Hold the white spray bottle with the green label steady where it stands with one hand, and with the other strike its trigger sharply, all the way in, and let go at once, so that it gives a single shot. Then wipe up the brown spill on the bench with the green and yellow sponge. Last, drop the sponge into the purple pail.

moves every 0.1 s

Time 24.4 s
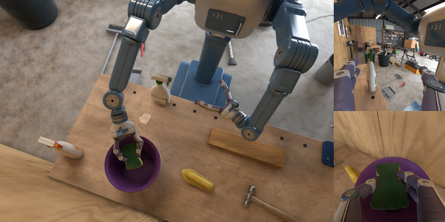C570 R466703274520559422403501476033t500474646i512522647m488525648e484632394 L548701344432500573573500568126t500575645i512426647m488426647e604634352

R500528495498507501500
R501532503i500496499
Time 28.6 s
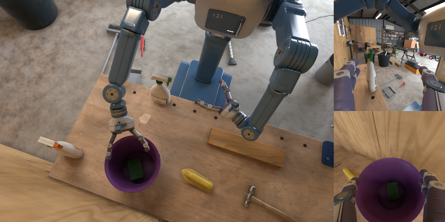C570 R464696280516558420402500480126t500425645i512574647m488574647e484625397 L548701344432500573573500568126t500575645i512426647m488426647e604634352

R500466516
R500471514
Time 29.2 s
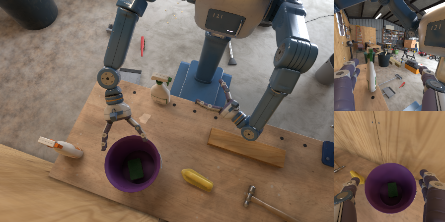C570 R463682285516557420402500480126t500425645i512574647m488574647e484614405 L548701345432500573573500568126t500575645i512426647m488426647e604634352

hold
hold
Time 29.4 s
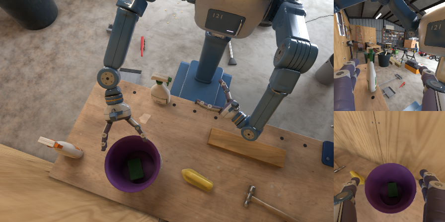C570 R463682285516557420402500480126t500425645i512574647m488574647e484614405 L548701344432500573573500568126t500575645i512426647m488426647e604634352

hold
hold
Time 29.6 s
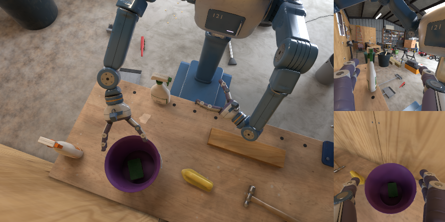C570 R463682285516557420402500480126t500425645i512574647m488574647e484614405 L548701344432500573573500568126t500575645i512426647m488426647e604634352

hold
hold
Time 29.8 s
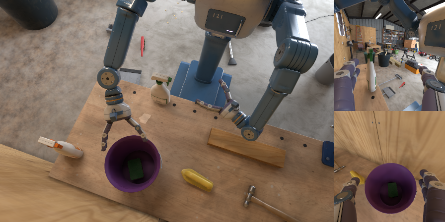C570 R463682285516557420402500480126t500425645i512574647m488574647e484614405 L548701344432500573573500568126t500575645i512426647m488426647e604634352

hold
hold
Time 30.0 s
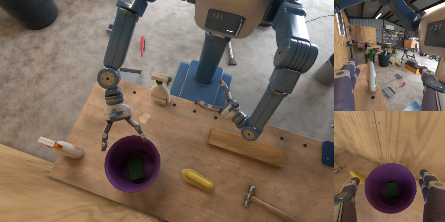C570 R463682285516557420402500480126t500425645i512574647m488574647e484614405 L548701344432500573573500568126t500575645i512426647m488426647e604634352

hold
hold
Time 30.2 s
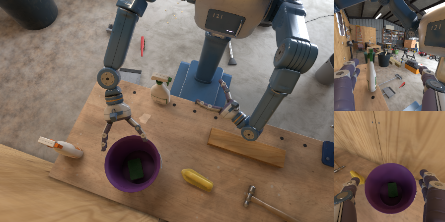C570 R463682285516557420402500480126t500425645i512574647m488574647e484614405 L548701344432500573573500568126t500575645i512426647m488426647e604634352

hold
hold
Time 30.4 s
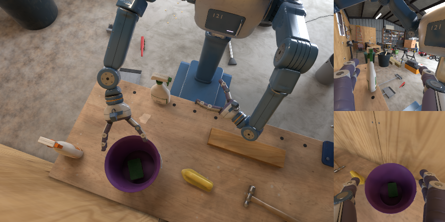C570 R463682285516557420402500480126t500425645i512574647m488574647e484614405 L548701344432500573573500568126t500575645i512426647m488426647e604634352

hold
hold
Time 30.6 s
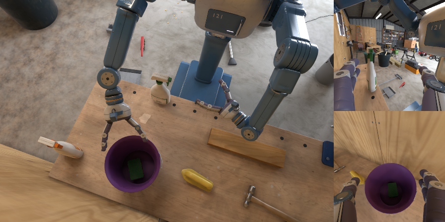C570 R463682285516557420402500480126t500425645i512574647m488574647e484614405 L548701344432500573573500568126t500575645i512426647m488426647e604634352

hold
hold
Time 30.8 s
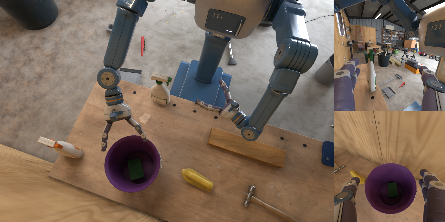C570 R463682285516557420402500480126t500425645i512574647m488574647e484614405 L548701344432500573573500568126t500575645i512426647m488426647e604634352

done
